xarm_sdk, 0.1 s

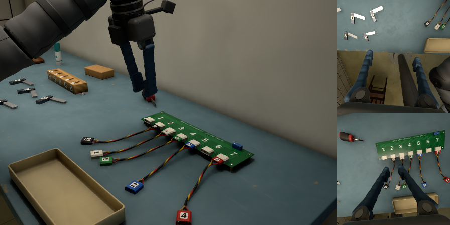R 646 -273 128, 20 -5 -98, -27 -96 0, 26. L 490 46 253, 0 0 -100, -38 -92 0, 124. Camera 121 -682 359, 77 50 -40, 55 -84 0
right.set_servo_cartesian([645.7, -272.6, 128.1, -179.9, -11.8, -15.4])
right.set_gripper_position(175)
left.set_servo_cartesian([489.6, 46.4, 253.3, 180.0, 0.0, -22.5])
left.set_gripper_position(850)

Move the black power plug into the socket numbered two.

right.set_servo_cartesian([639.9, -270.8, 147.2, -180.2, -11.4, -15.4])
left.set_servo_cartesian([489.6, 46.2, 253.3, 180.0, -0.1, -22.5])
